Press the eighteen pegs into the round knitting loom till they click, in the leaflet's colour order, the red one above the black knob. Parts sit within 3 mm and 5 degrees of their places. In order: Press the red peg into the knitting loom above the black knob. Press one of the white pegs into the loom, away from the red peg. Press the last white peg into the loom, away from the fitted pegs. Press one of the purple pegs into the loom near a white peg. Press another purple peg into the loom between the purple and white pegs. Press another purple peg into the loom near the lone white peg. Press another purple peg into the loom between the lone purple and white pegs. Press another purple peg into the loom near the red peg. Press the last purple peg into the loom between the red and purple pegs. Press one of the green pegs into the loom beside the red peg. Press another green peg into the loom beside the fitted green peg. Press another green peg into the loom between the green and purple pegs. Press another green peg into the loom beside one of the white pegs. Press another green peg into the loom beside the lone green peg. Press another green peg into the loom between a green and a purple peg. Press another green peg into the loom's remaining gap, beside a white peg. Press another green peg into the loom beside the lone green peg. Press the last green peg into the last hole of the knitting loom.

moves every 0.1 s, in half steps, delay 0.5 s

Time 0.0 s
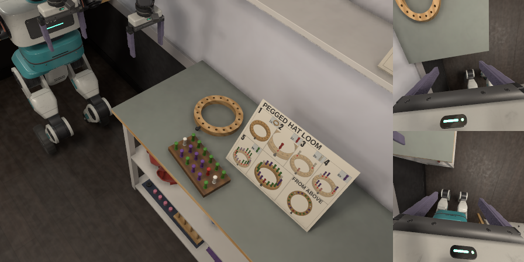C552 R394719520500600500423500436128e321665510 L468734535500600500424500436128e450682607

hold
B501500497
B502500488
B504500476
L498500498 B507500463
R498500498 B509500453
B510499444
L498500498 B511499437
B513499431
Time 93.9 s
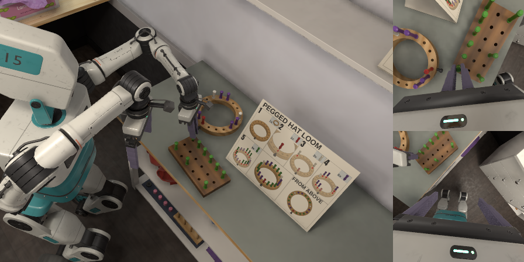C552 R476719399500600500480500402128e425665346 L521778460516598493462500407014e470716528

L555510557500472498500
L536516537502482498500
L516510516502490498500
hold
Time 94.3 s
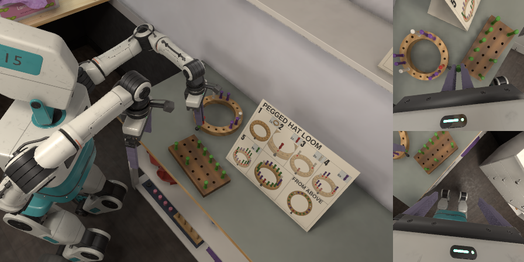C552 R476719399500600500480500402128e425666346 L528764467516599496476500403014e469711527

L500500502
hold
L500504498
L500526498496500500500e497502506
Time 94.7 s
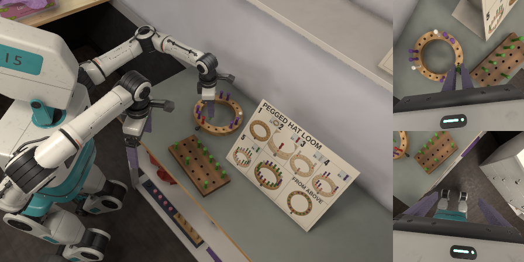C552 R476719399500600500480500402128e425666346 L538766478517599499494500400014e470713526

L498550498
L498554500496502500500
L500546500
L500532500
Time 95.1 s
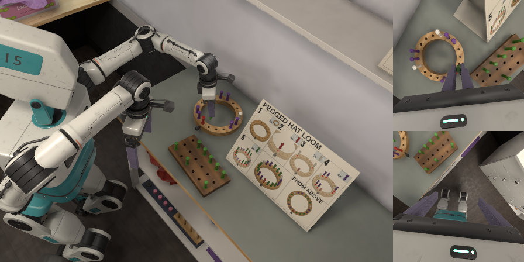C552 R476719399500600500480500402128e425666346 L539766479517598499495500400014e470713526

L500524502
L500520500
L500522500
L500526502
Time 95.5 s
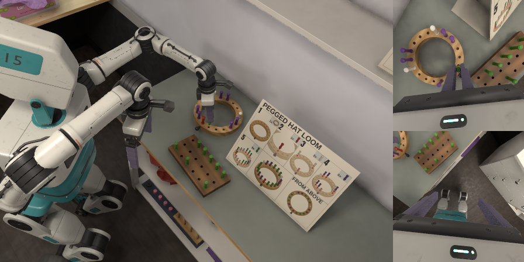C552 R476719399500600500480500402128e425666346 L538776478518598497494498400014e469716528

L498526502
L498524502
L500520502
hold
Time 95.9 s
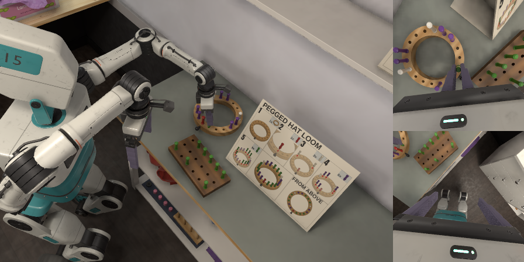C552 R476719399500600500480500402128e425666346 L538781478518598497494498400014e469718529

hold
L500504500
L500496500
L500494500
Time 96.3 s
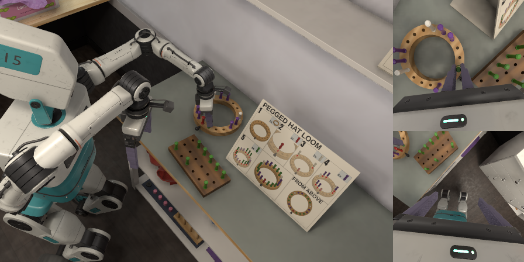C552 R476719399500600500480500402128e425666346 L538783478519598496494497400014e469719530

hold
L500494498
hold
hold
hold
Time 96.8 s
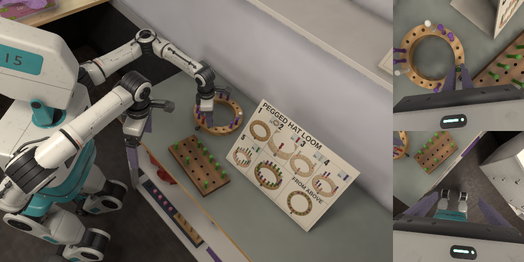C552 R476719399500600500480500402128e425666346 L538783478517598497494498400014e469719529

L500502500
L500506500500500500510
L500504500500500500508
hold
hold
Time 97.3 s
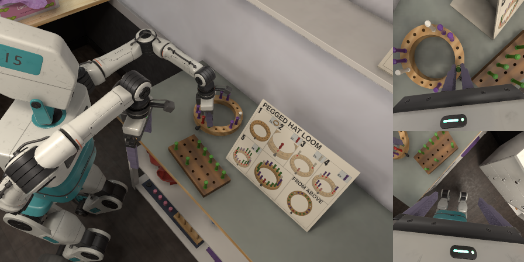C552 R476719399500600500480500402128e425666346 L538782478518598497494498400014e469719529

hold
hold
L498476502
L496452498
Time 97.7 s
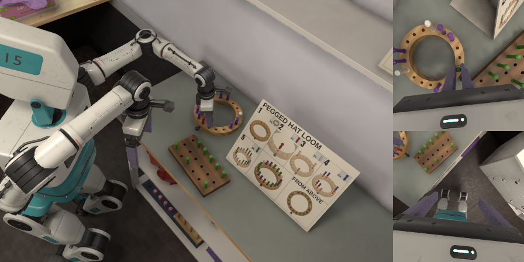C552 R476719399500600500480500402128e425666346 L539783478518598497494498400016e469719529

L491442477500510500500
L482450453502520500505e508474481
L472470432504526500500e513474473
L466490419502526500500e518484470
L465506421502524500500
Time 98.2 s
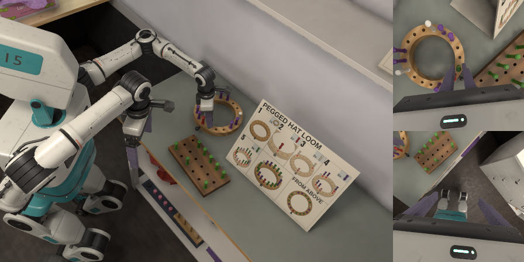C552 R476719399500600500480500402128e425666346 L538781478518598497494498400022e469719529

L468516430502524500500
L478520447500518500500
L486518466500512500500
L492512483
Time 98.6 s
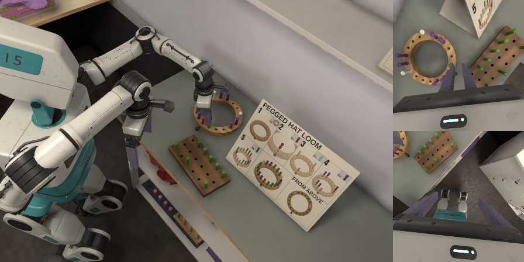C552 R476719399500600500480500402128e425666346 L534770469517598496481499402026e471713525

hold
hold
hold
hold
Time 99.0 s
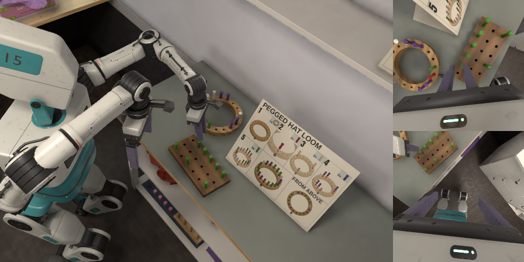C552 R476719399500600500480500402128e425666346 L528773454517598494465500406027e475713520

L502520500
L502540500
L500544500
L500534500
L500518500e500504502
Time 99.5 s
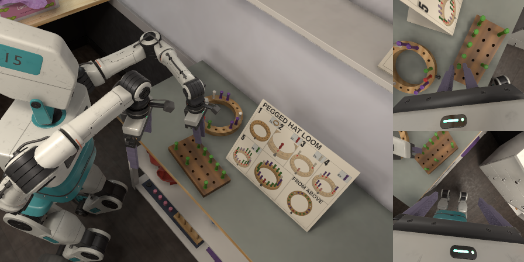C552 R476719399500600500480500402128e425666346 L527775452516598494463500407027e475714519

Le498496502
L500500500
L500500500500502500473
hold
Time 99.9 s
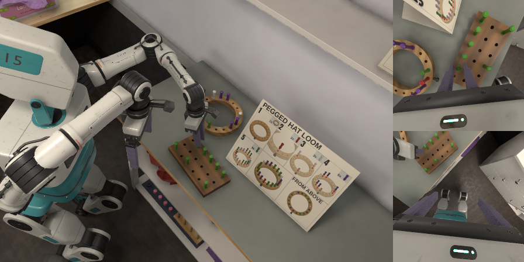C552 R476719399500600500480500402128e425666346 L527781452516598494463500407027e476717519

hold
hold
hold
hold
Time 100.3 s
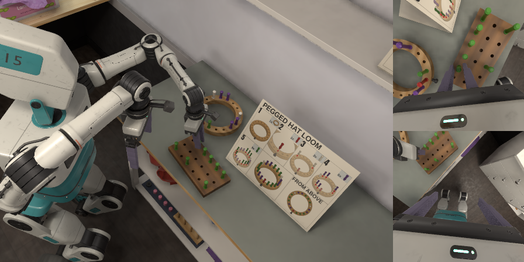C552 R476719399500600500480500402128e425666346 L527784452517598494463500407027e476717519

hold
hold
L500484500
L500464500
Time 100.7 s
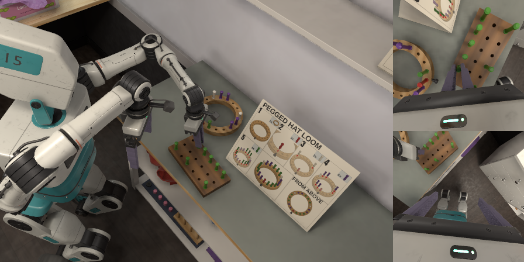C552 R476719399500600500480500402128e425666346 L527784452516598494462500408014e476717519

L500438500
L504420502500498500500
L517426522500486502500e495470495
L533446544500474502500e492474501
L549468560500468500500
L558486572500466498500
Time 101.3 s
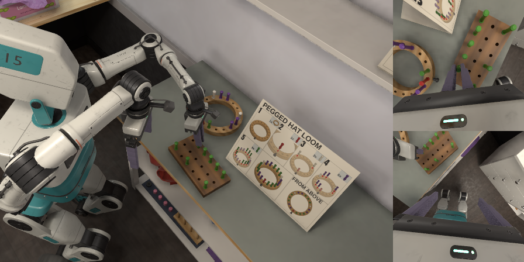C552 R476719399500600500480500402128e425666346 L527780452516598494462500407014e475716519

L558500572500468500500
L552510565502472500500
L540514549502478498500
L526516531500484498500
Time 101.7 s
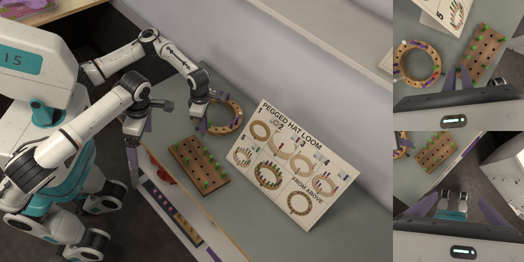C552 R476719399500600500480500402128e425665346 L531765457516599495472500404014e474710519

L512510516500490498500
L503504504
hold
hold
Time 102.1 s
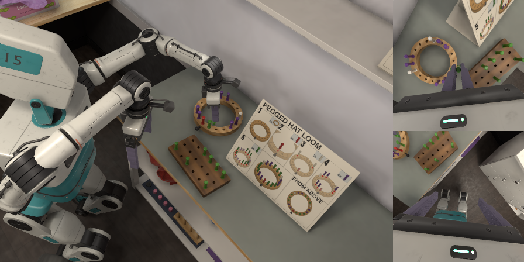C552 R476719399500600500480500402128e425665346 L543764472516599499496499400014e474711519

L498526498504500500500
L498552498e502508500
L500556498504502500500e502514502
L500544500e501516504
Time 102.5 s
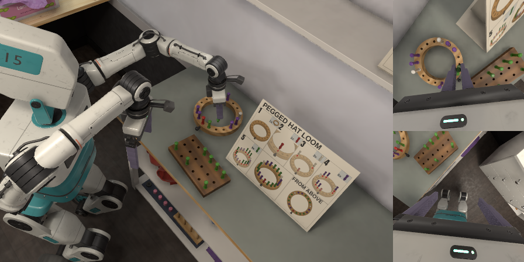C552 R476719399500600500480500402128e425665346 L547766476517598500504500400014e475712519

L498534500500500500500
L500524500
L500520500
L500520500
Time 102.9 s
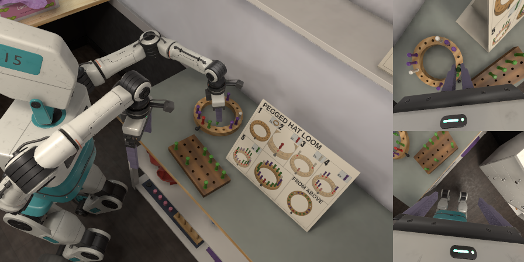C552 R476719399500600500480500402128e425666346 L547772476517599502504502400014e475713519

L500526502
L500528502
L500526502
hold
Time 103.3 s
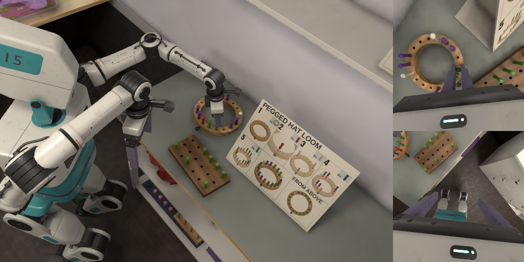C552 R476719399500600500480500402128e425665346 L547780476517598503503502400014e475716519

hold
L500504500
L500496500
L500492500
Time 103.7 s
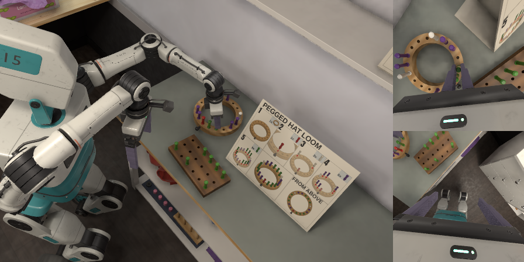C552 R475719399500600500480500402128e425665346 L546782476518598503503502400014e475717520

hold
hold
hold
L500502498
L500504498500500500510
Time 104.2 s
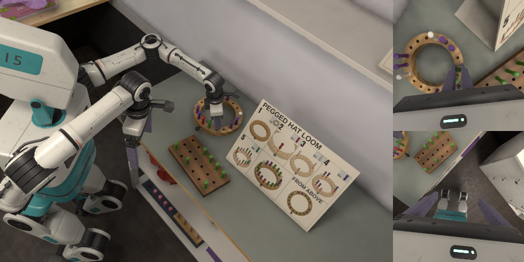C552 R476719399500600500480500402128e425666346 L547783476517598503503502400014e476718520

L500504500500500500508
hold
hold
hold
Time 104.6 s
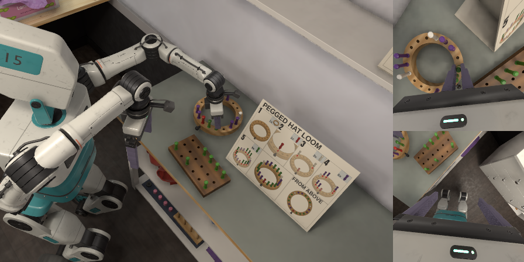C552 R476719399500600500480500402128e425666346 L547782476517599503503502400014e476717520

hold
hold
hold
L500476500
